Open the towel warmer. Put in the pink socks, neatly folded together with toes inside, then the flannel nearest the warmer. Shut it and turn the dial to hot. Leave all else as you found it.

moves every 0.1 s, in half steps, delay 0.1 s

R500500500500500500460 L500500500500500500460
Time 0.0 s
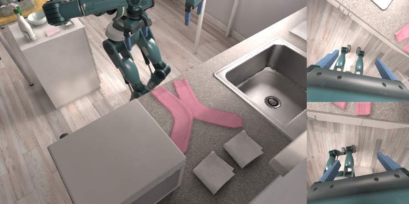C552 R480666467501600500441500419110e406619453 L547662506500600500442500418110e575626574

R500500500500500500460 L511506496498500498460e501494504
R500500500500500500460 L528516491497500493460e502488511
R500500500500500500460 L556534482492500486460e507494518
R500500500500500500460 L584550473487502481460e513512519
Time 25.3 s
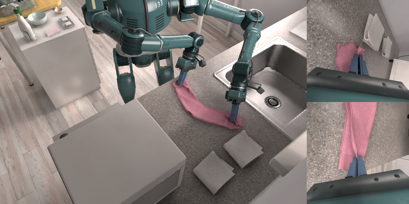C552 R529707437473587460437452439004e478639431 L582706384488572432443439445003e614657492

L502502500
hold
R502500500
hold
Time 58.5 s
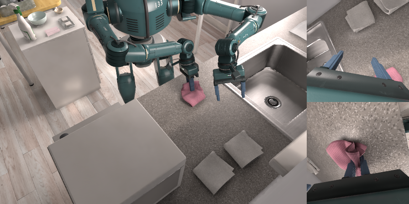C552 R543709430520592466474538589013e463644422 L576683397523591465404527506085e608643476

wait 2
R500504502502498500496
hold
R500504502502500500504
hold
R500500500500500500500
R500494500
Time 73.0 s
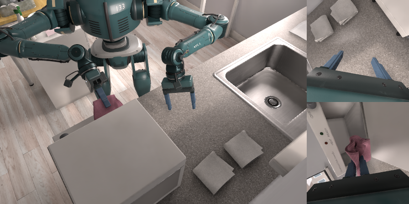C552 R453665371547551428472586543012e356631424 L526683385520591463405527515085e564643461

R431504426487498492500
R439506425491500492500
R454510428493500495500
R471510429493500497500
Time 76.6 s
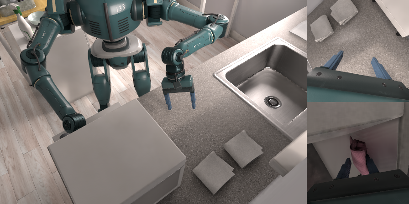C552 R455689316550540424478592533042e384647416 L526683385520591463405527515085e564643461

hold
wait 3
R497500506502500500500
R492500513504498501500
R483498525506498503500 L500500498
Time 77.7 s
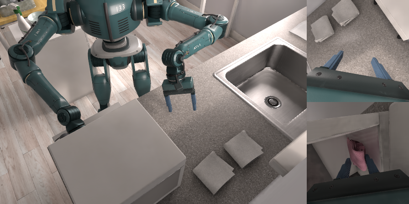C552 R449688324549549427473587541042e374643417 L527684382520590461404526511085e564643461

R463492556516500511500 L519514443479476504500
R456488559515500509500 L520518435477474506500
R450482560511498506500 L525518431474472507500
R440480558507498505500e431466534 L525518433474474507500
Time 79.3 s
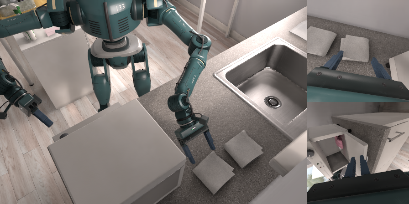C552 R396684367570556456453583531014e321643454 L543696340542566438417500444085e546656444

R467506522498482498500
R486504512498490500497
R495502503
hold
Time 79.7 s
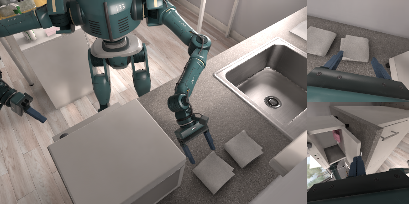C552 R390685372576554463451584524001e318646460 L543696340542566438417500444085e546656444

hold
L502502498
L515516483
L529534463
L533542455
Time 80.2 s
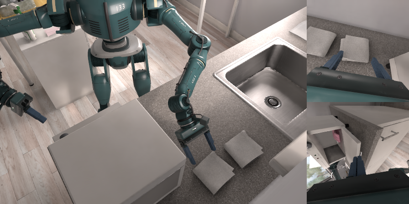C552 R390685372576554463451584524001e318646460 L544697338542566437417500444085e545656444

L530540461
L521530473498502500500
L515524483
L508518491
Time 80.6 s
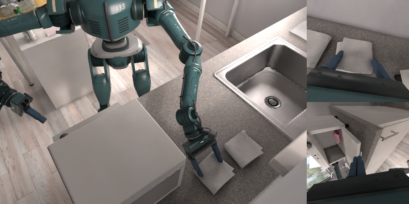C552 R390685372576554463451584524001e318646460 L550705330542566437417500445085e536660439

L503512496
L502510500
L500510500500500500493
hold
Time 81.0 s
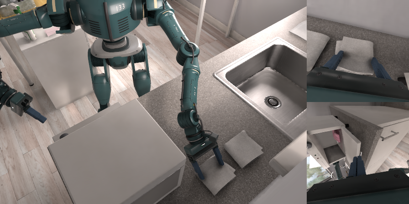C552 R390685372576554463451584524001e318646460 L551707329542565437416500445085e534661438

L500510500502500500493
hold
L500510500500500502493
hold
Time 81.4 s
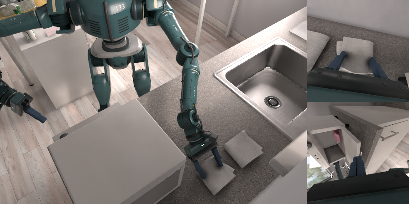C552 R390685372576554463451584524001e318646460 L551707329542565437416500445073e533661438

L502512500502498500493
hold
L500510500502500502493
hold
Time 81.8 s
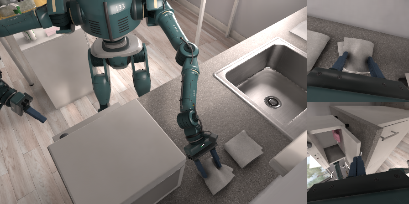C552 R390685372576554463451584523001e318646460 L551707329543565437417500444060e533661438

L500512502502500502493
hold
L500512500502500500493
hold
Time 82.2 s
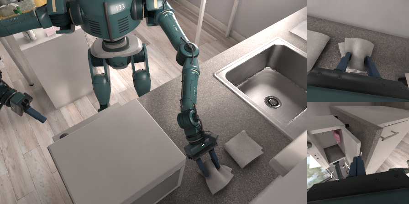C552 R390685372576554463451584524001e318646460 L551707329542565436417500445047e533661438

L500512502502500502493
hold
L500512502502500502493
hold
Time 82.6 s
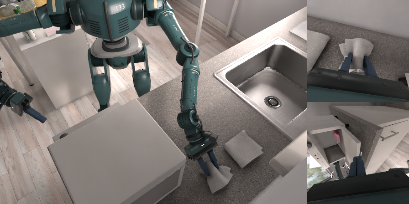C552 R390685372576554463451584524001e318646460 L551707329542565436417500445034e533661438

L500512500502500500493
hold
L498514500502500502493
hold
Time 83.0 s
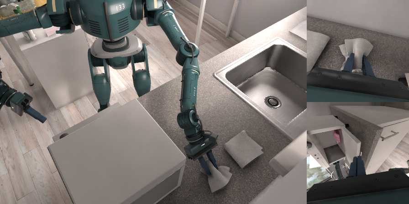C552 R390685372576554463451584523001e318646460 L551707329543564436417500445024e533661438

L500512502
hold
L500514502504500501493
L500512502504500501504
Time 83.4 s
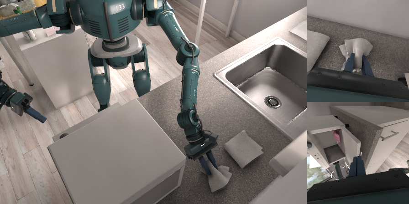C552 R390685372576554463451584524001e318646460 L551707329542564436417500445021e534661438

L500514500502500502504
L500514500502500502500
hold
hold
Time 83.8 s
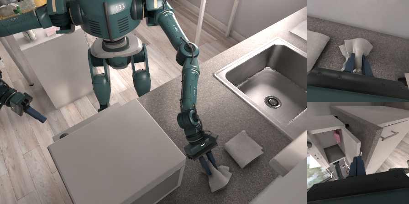C552 R390685372576554463451584523001e318646460 L551707329542564436417500445020e533661438

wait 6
L500498502
L497490507
L493472513
L491452517502500502500
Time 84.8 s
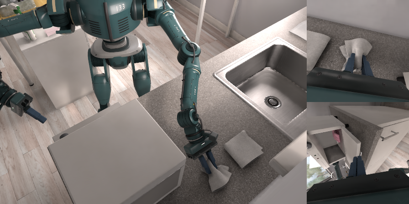C552 R390685372576554463451584524001e318646460 L551705330542565437417500445019e535660439

L486442522
L480448529502500500500
L468456553
L455464577e560484538
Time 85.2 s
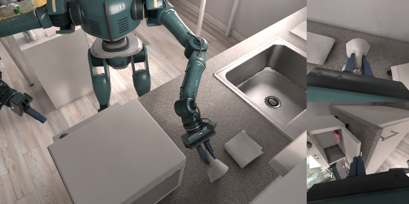C552 R390685372576554463451584524001e318646460 L547694335542566437417500445019e542657442

L443472597
L437478606
L434480612500498500500
L432478613e529494528
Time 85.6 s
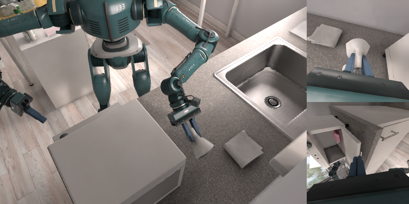C552 R390685372576554463451584524001e318646460 L535688356542566437417500445019e554655451

L432480611e521492520
L431480607e510494510
L424484589e495498493
L416486570e471500470
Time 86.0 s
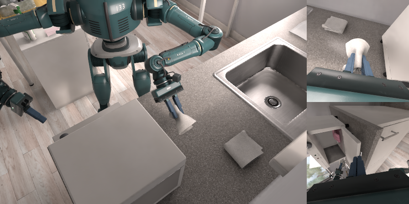C552 R390685372576554463451584524001e318646460 L520684379542565437417500445019e559654456

L398490546e443504447
L383494529500500500500e419498432
L375496515e406470427
L379496506e402444435
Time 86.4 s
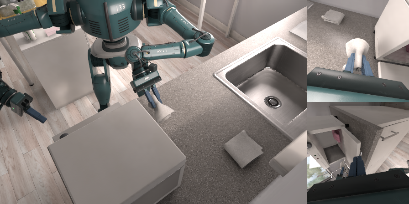C552 R390685372576554463451584524001e318646460 L498682388542565437417500444019e549654446

Re498492500 L388498487e398432446
L397502464e398430458
L404506447e398450469
L410504436e403482476
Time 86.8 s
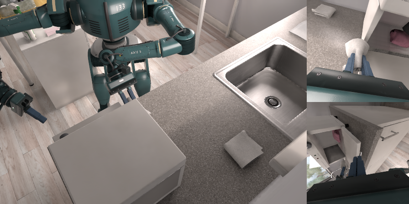C552 R390685372576554463451584524001e318645460 L475682383543565437417501444019e528641434

L431504434e421500485
L456508433
L483512428
L502512423
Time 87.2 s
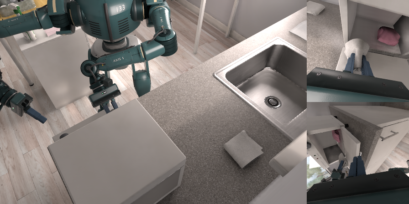C552 R390685372576554463451584524001e318646460 L462683369543565438417500444019e510639430

L517516422
L522516425
L527518430
L530518438
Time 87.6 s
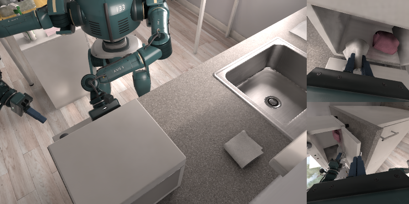C552 R390685372576554463451584524001e318646460 L466686353542566438417500444019e505642430

L532518447
L534516451
L531514455
L526516458
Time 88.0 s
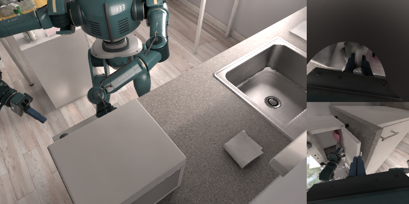C552 R390685372576554463451584524001e318646460 L472689342542566437417500444019e502646430

L523514464
L520510471
L514508480
L508506487500500500540
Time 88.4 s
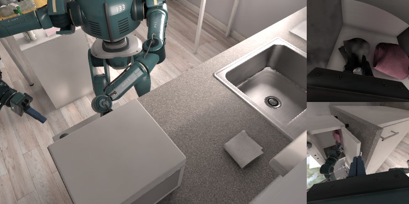C552 R390685372576554463451584524001e318646460 L476691335542565437417500444019e499649430

L505506495500500500540
L502504498500500500540
R500500500 L500504500500500500540
L500502500500500500540
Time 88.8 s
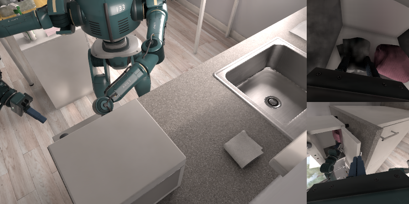C552 R390685372576554463451584524001e318646460 L477692334542565437417500444048e497649430

L500502500500500500536
hold
hold
hold
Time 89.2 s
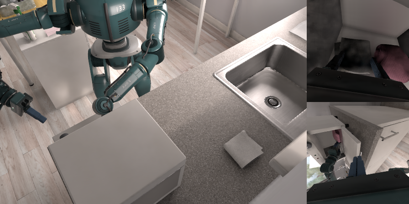C552 R390685372576554463451584524001e318646460 L477692334542565437417500444084e497649430

hold
hold
L500502502
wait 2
L500500500
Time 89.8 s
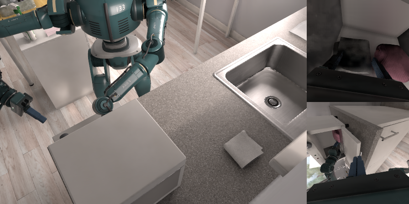C552 R390685372576554463451584524001e318646460 L477692335542565437417500444088e498649430

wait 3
L497498504
L494494509
L489488516
L483482523
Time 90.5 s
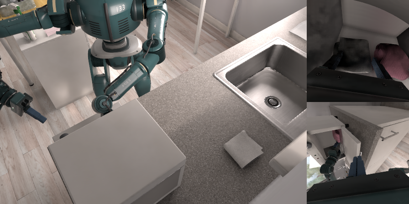C552 R390685372576554463451584524001e318646460 L476691336542565437417500444088e498649430

L477478534
L474474542
L470472549504500503500
L465472556505500505500
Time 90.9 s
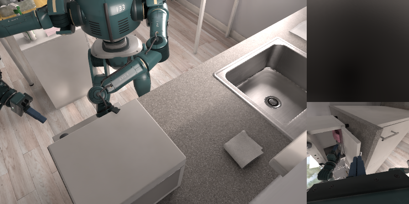C552 R390685372576554463451584524001e318646460 L471686344542565437417500445088e502646430

L461474566507498505500e512474502
L458474573509498506500
L457476579513500507500
L460478582515500509500
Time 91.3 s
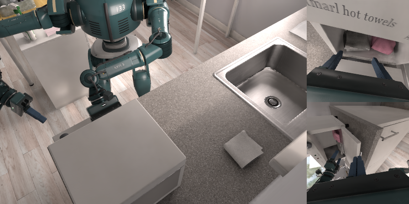C552 R390685372576554463451584524001e318646460 L463680358539570441417499444088e505641430

L463482578513500508500
L466484573513500507500
L474488554511498506500
L481492537507498503500e494490501
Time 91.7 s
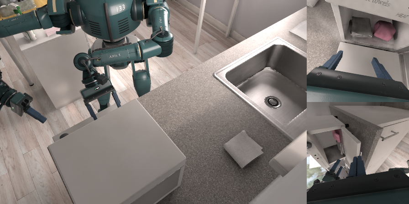C552 R390685372576554463451584524001e318646460 L455677374535577447417500445088e506640430

L490498519
hold
L500500500
hold
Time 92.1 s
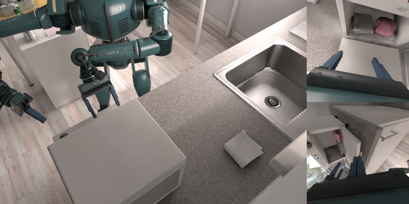C552 R390685372576554463451584524001e318646460 L453676377535579449417500444088e505638430

R502502502 L502500502
R509510508 L510498514502500502500e518486503
R517522517 L521494528504500503500e533470506
R525538527502502500500 L537488550506502503500e553452512
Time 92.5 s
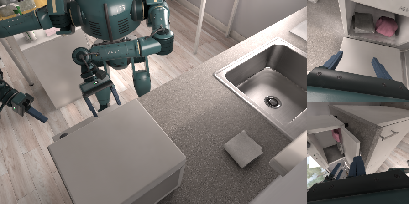C552 R391687373576554463451584524001e318646460 L455676379534579449417500444088e506637430

R533550533 L550484568507502503500e567436521
R530562524500500498500 L560482582507500505500e578432531
R525566509498500498500 L566482592509498506500e582442538
R518560491498500498500 L570484593511500506500e583450544
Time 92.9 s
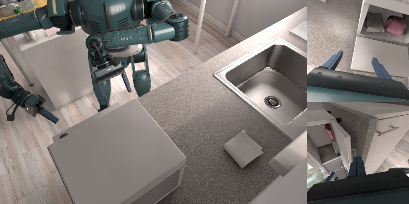C552 R397698378576554463452584524001e318648460 L465672394531582452417499445088e520625434

R518544479 L573486589513500507500e584464548
R522526470 L576488583513500507500
R525514466 L575492577511498506500
R526506460 L574492573511498506500
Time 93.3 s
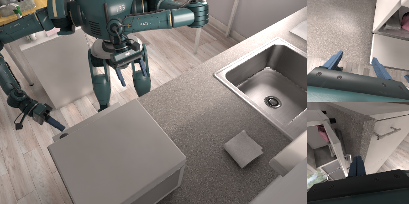C552 R402706373576553463452585524001e321652454 L481670412526587459416499445088e538618444

R526504458 L572492571511500506500
R524498462 L555494553509500504500
R520494469 L536496533
R512484480 L516498513
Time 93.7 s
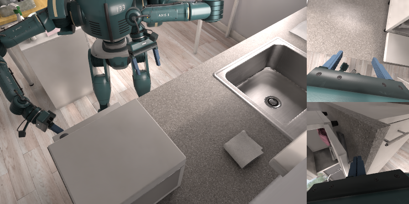C552 R407706365576553463452585524001e327654446 L494668425523590464417499445088e554620456

R504476489498502500500 L505500505502500500500
R504464491 L500500500
R503460493498504498500
R506450491499506496500e498476500
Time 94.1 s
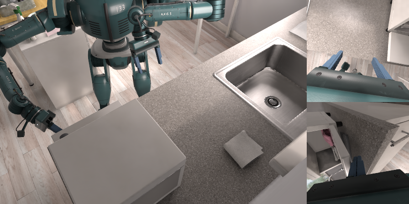C552 R408702363576553462453585524000e328652445 L495668426523591465417500445088e556621458

R507442487497506495500e498470500
R512432482495508493500
R514430478495510493500
R517432473495510493500
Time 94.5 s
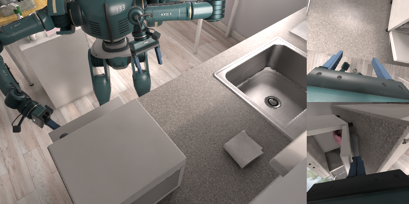C552 R410690360576549457458587525000e328647445 L495668426523591465417500445088e556621458

R520434469495510493500
R525440462495510493500
R531446457495512493500
R532452451495512493500
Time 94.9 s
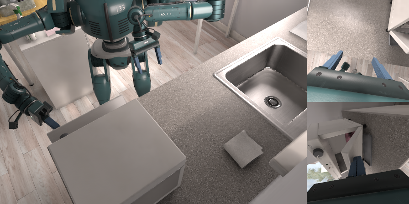C552 R415677353575544450464590525000e330642442 L495668426523591465417500445088e556621458

R532460451495510493500
R529470453495508495500
R527476456495508495500
R523484464495506495500
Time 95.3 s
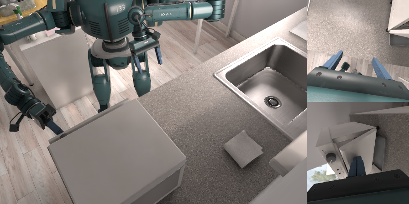C552 R422669343573540444469592524000e337639435 L495668426523591465417500445088e556621458

R520490471497506495500
R517494475
R517496477498504498500
R514498480496504497500
